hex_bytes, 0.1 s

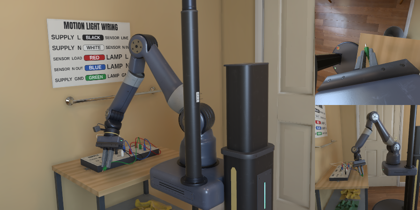R -237 438 1298, -16 88 -44, -91 4 41, 13. Base. Camera 516, -1 15 99, 100 4 0

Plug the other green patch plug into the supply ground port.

7B38CB73881071481FFFF800800800
